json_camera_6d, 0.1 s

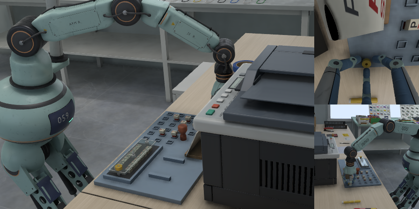R 244 49 1702, 9 90 43, -51 -33 79, 31, tips 0 -24 146, 21 12 146, -21 12 146. Base. Camera 811, -9 -90 -42
{"arm": {"position": [0.244, 0.049, 1.702], "rotation": [-0.856, 0.287, -0.431, -0.511, -0.331, 0.794], "gripper": 0.031, "thumb": [0.000, -0.024, 0.146], "index": [0.021, 0.012, 0.146], "middle": [-0.021, 0.012, 0.146]}, "base": [0.000, 0.000, 0.000]}

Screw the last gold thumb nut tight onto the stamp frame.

{"arm": {"position": [0.244, 0.049, 1.702], "rotation": [-0.856, 0.287, -0.431, -0.511, -0.331, 0.794], "gripper": 0.023, "thumb": [0.000, -0.020, 0.146], "index": [0.017, 0.010, 0.146], "middle": [-0.017, 0.010, 0.146]}, "base": [0.000, 0.000, 0.000]}
